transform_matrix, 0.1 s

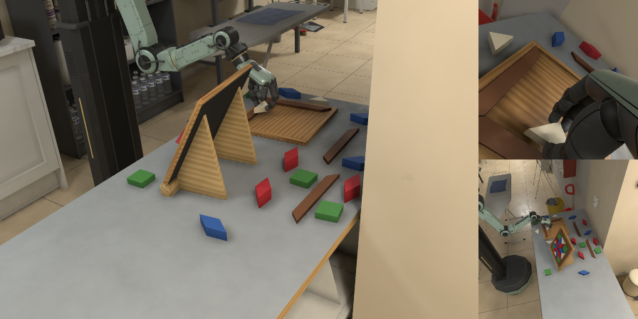R 625 80 53, 0 0 -100, 100 7 0, 28, tips 20 32 148, 31 80 150, 8 78 150, -14 52 68. Base. Camera 1497 -1314 755, -51 71 -49, 83 55 -5
matrix: -0.069 0.998 0.001 0.625 0.998 0.069 0.002 0.080 0.002 0.002 -1.000 0.053; gripper: 0.028; thumb: 0.020 0.032 0.148; index: 0.031 0.080 0.150; middle: 0.008 0.078 0.150; ring: -0.014 0.052 0.068
base: 0.000 0.000 0.000

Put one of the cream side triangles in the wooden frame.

matrix: -0.078 0.997 0.001 0.624 0.997 0.078 0.002 0.079 0.002 0.001 -1.000 0.050; gripper: 0.013; thumb: 0.020 0.042 0.147; index: 0.030 0.075 0.149; middle: 0.008 0.075 0.149
